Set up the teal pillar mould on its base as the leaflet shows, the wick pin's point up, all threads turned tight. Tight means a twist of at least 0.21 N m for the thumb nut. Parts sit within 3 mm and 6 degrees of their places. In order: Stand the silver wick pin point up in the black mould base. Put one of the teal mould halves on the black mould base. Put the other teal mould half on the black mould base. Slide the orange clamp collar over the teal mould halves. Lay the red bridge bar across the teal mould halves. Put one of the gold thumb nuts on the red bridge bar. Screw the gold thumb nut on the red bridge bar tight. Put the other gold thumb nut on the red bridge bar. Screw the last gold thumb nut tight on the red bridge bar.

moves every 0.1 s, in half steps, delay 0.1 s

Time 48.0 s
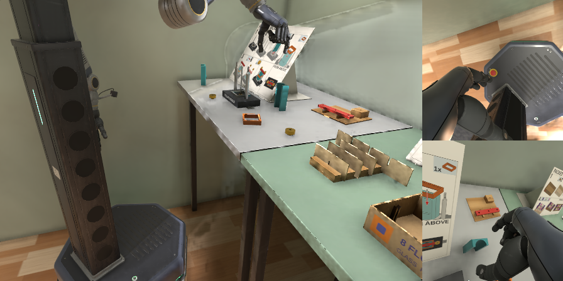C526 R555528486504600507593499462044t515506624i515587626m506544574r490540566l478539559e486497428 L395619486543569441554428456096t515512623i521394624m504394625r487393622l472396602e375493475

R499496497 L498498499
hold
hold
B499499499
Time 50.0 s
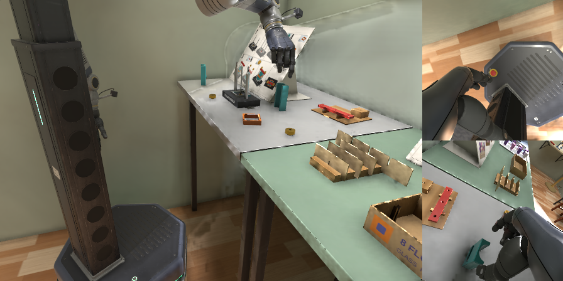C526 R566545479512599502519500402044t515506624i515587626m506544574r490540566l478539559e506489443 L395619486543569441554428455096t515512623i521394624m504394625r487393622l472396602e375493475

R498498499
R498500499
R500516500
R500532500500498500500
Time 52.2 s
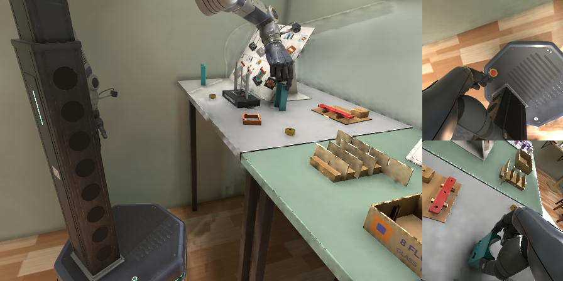C526 R566556479512599502520500402029t515517624i515578625m506544571r490540563l479539557e506489446 L395619486543569441554428455096t515512623i521394624m504394625r487393622l472396602e375493475

Rm500500497r500500497l500500498
hold
Rm500500497r500501497l500501498
hold
Rm500500497r500501498l500501498
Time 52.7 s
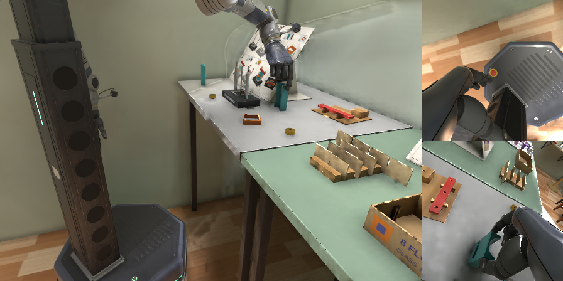C526 R566556479512599502520500402029t515517624i516578625m506544566r490540559l479540554e506489446 L395619486543569441554428455096t515512623i521394624m504394625r487393622l472396602e375493475

R500498500
hold
Rm500501499r499501499l500501499
hold
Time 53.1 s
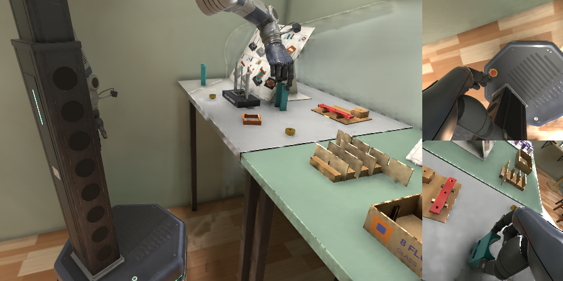C526 R566556479512599502520500402029t515517624i516578625m506544563r490541557l478541552e506489446 L395619486543569441554428455096t515512623i521394624m504394625r487393622l472396602e375493475

hold
Rr500502499e507496494
Re516492490
Re521488488
Re524486487
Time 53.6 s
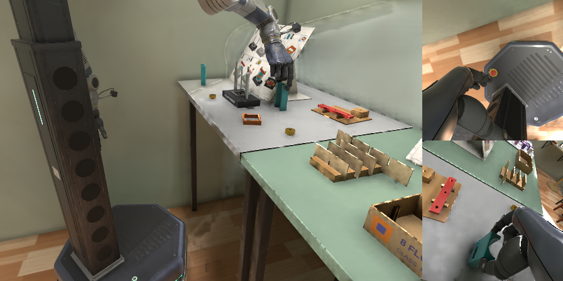C526 R566556479512599502520500402030t515517624i516578625m506545563r490543556l478542551e508488445 L395619486543569441554428455096t515512623i521394624m504394625r487393622l472396602e375493475

Re524486487
Re523484489
Re522484490
hold
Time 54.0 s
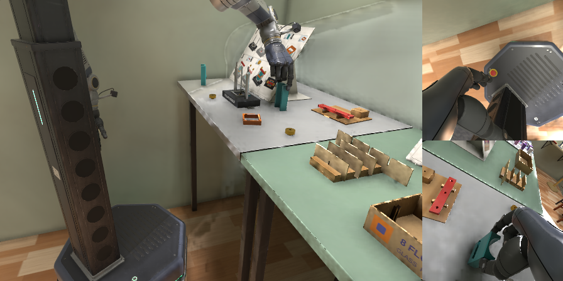C526 R566556479512599502520500402030t515517624i516578625m506545563r490543556l478542551e513485442 L395619486543569441554428455096t515512623i521394624m504394625r487393622l472396602e375493474

hold
hold
R499474497500490500500
R499450493500476500500t503523495i501476495
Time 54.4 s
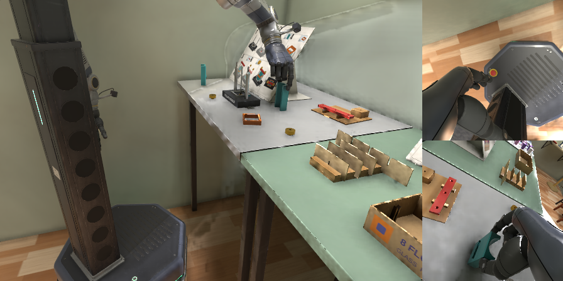C526 R566556479512599502520500402030t515517624i516578625m506545563r490543556l478542551e515484442 L395619486543569441554428455096t515512623i521394624m504394625r487393622l472396602e375493474

R501438487500450500500e490510427
R501432483500428500500e481510407
R500430482500418500500e474506400
R499430484500416500500e473496401
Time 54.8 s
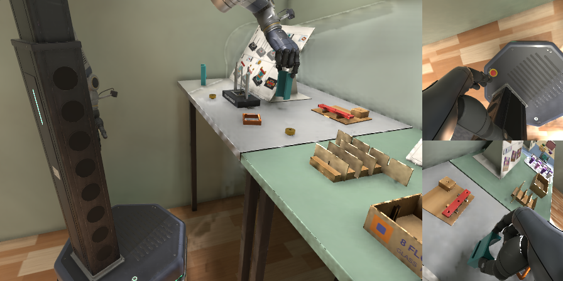C526 R567543477510599506553500415030t517517624i514577625m506545563r490543556l478542551e512486427 L395619486543569441554428455096t515512623i521394624m504394625r487393622l472396602e375493474

R497432488500416500500e476486405
R493436492500416500500e484474406
R481444498500416500500e489464409
R472450503500416500500e496452414
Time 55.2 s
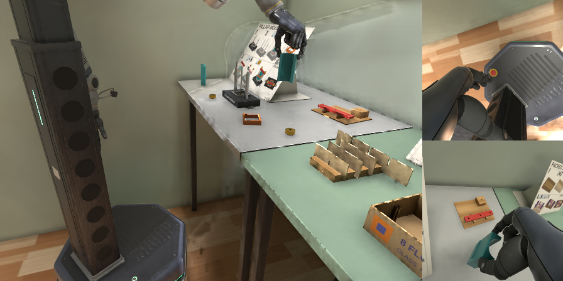C526 R566529474504599511594500465030t517517624i514577625m506545563r490543556l478542551e507483405 L395619486543569441554428455096t515512623i521394624m504394625r487393622l472396602e375493475

R463456509500418500500t500524495e503442422
R455464516500418500500e512434433
R443472527500416500500e521428446
R436476534499416502500
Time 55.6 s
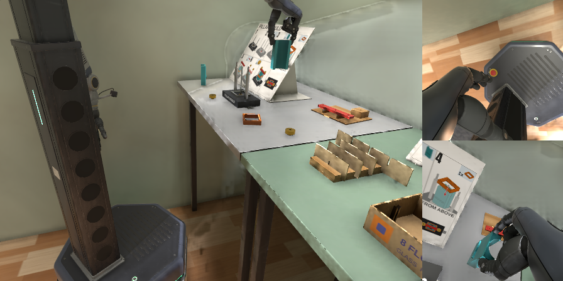C526 R558519476497599511596500528030t516517624i514577625m506545563r490543556l478542551e508471388 L395619486543569441554428455096t515512623i521394624m504394625r487393622l472396602e375493475

R429480538501416503500
R424484540502416501500
R423484541500416500500
R424486544499416502500
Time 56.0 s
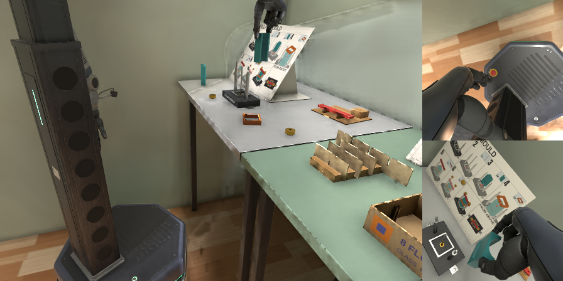C526 R542515483491599507560500580030t516517624i514577625m506545563r490543556l478542551e516454382 L395619486543569441554428455096t515512623i521394624m504394625r487393622l472396602e375493475

R428502546501416503500
R436522547502418501500
R460554543502432501500t500524495i504476495
R481584535500450500500
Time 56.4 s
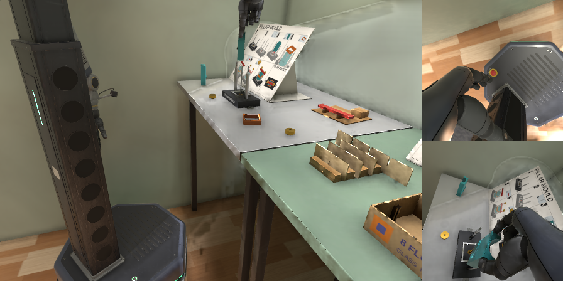C526 R527517492488599499501501600030t516517624i514577625m506545563r490543556l478542551e530443393 L395619486543569441554428455096t515512623i521394624m504394625r487393622l472396602e375493475

R495598524500466500500
R500598515500478500500
R499582506500488500500e487552532
R498560504e491534520
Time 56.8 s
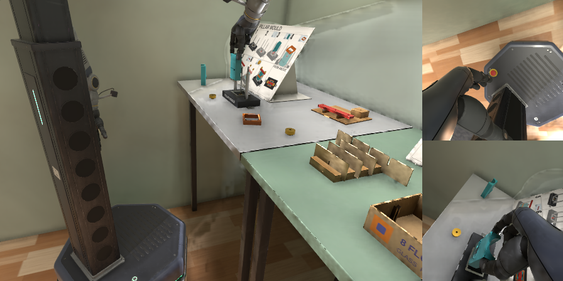C526 R525537498488599496472501596030t514517624i515578625m506545563r490543556l478542551e530458405 L395619486543569441554428455096t515512623i521394624m504394625r487393622l472396602e375493475

R499532502e493518510
R498508499501500498500e496506500
R498498499e499500497
Re502498501
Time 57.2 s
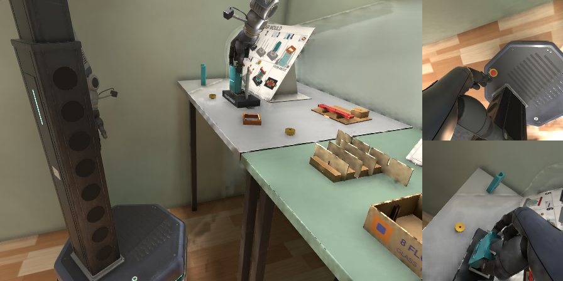C526 R525546498489599496470501595030t514517624i515578625m506545563r490543556l478542551e529463408 L395619486543569441554428455096t515512623i521394624m504394625r487393622l472396602e375493475

hold
R500498500
R508500502
R517504506501500503500
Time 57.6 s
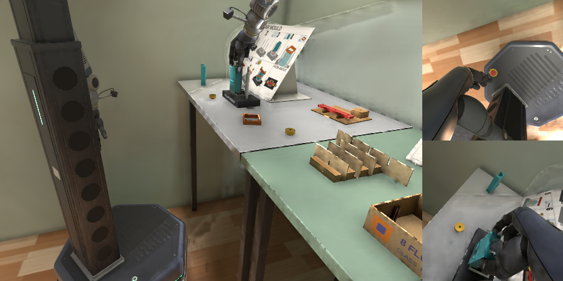C526 R525546499489599496470501595030t514517624i515578625m506545563r490543556l478542551e529463408 L395619486543569441554428455096t515512623i521394624m504394625r487393622l472396602e375493475

R515506505
R505506503
R502508501
R498510499t503523495
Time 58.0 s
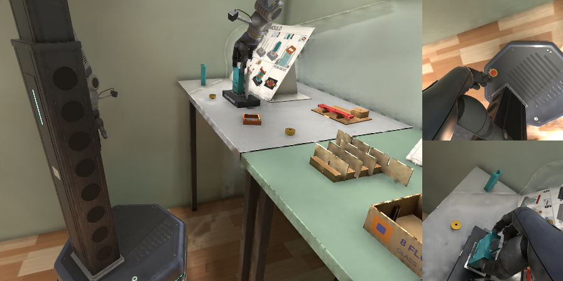C526 R528547500487599496470500596030t514517624i515578625m506545563r490543556l478542551e528465410 L395619486543569441554428455096t515512623i521394624m504394625r487393622l472396602e375493475

R496512498
R496512498
R498506499
hold
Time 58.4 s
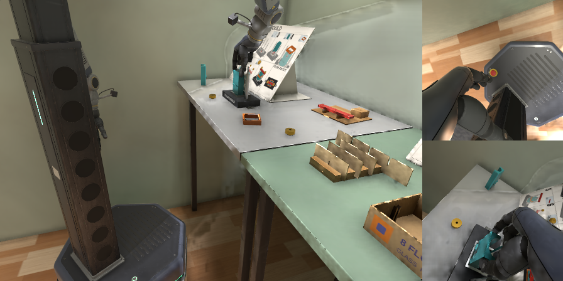C526 R528550500487599496470500596030t515517624i515578625m506545563r490543556l478542551e528467410 L395619486543569441554428455096t515512623i521394624m504394625r487393622l472396602e375493475

R498500499
hold
Rt502518497i502482497
Rt500506499i500494499
Rt500499500i500501500
Rt500498500i500502500
Rt500497500i500503500
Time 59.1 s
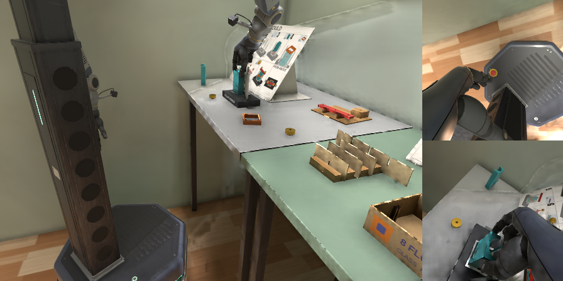C526 R528550499488599496470500595032t515515624i515579625m506545563r490543556l478542551e527467410 L395619486543569441554428455096t515512623i521394624m504394625r487393622l472396602e375493475

Rt500496500i500504500
Rt500495500i500505500m500499505r500498504l500499504
Rt500497500i500502500m500498507r500499503l500499503
Rm500498507r500498507l501498506
Rm500500506r500499504l500499503
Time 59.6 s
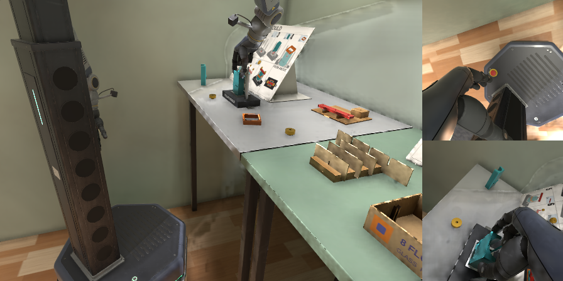C526 R528550500488599496470500595039t515510624i515584625m506544567r490542559l478541554e527467410 L395619486543569441554428455096t515512623i521394624m504394625r487393622l472396602e375493475

Rm500500505r500500504l500500503
Rm500500503r500500502l500500502
Rm500500503r500500502
Rm500501503
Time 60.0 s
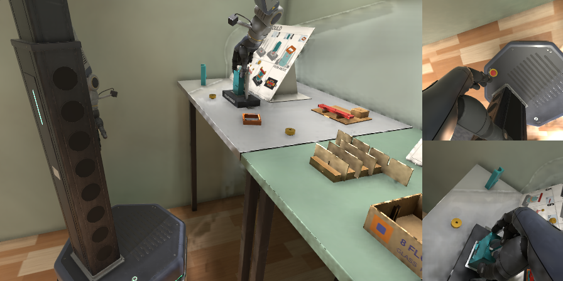C526 R528550500488599496470500596039t515510624i515584625m506543572r490541564l478540558e527467410 L395619486543569441554428455096t515512623i521394624m504394625r487393622l472396602e375493475

R498496499r500500502l501500501
R498476499m500501503r500499501
R498450499t500497500i500504500r500499501e517468488
R496424503500502500500m500500499e523452484
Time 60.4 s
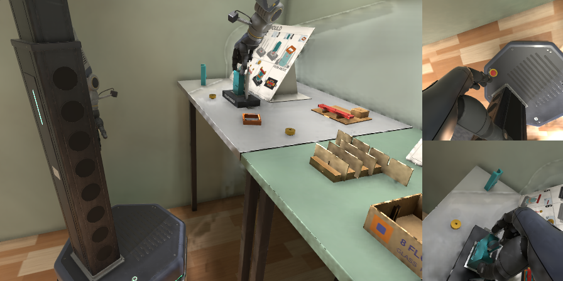C526 R528546500488599496470500596039t515510624i515584625m506544575r490541566l479539559e528465410 L395619486543569441554428455096t515512623i521394624m504394625r487393622l472396602e375493475

R490418511501504498500i500503500e524450487
R474448541502508496500e525468518
R458484571500508496500e527488557
R450506587500508496500e524498577
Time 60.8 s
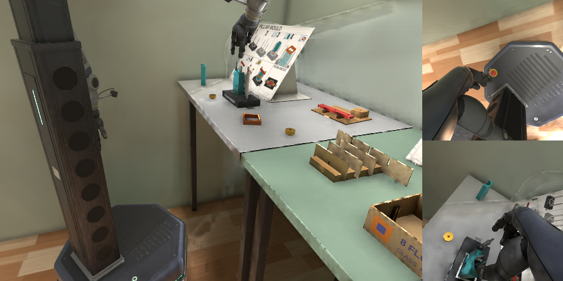C526 R525533506489599497474500597044t515507624i515587625m506544574r490540566l479539559e533456409 L395619486543569441554428455096t515512623i521394624m504394625r487393622l472396602e375493475

R451514592502510496500e517504587
R451518590503510495500e509508590
R450518587503510495500e500514590
R450516587503510495500e490520588
